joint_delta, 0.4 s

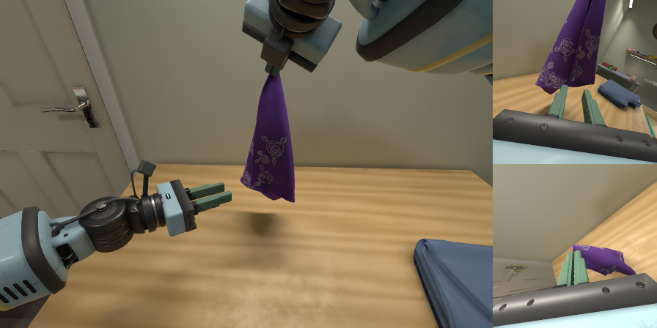R joints 140 31 -75 100 64 -97 102, 599 -145 1214, 77 -8 -64, -43 -79 -43, 2. L joints 101 36 -87 100 -18 10 99, 560 -37 978, 28 -96 -8, -95 -29 12, 28. Torso joints 380. Base. Head -12 35. Camera 210 -17 1299, 80 -16 -58, -20 -98 0

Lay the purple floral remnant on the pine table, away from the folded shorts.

R502500501499501499498499 L515403522295519757508500 T499 B500500500
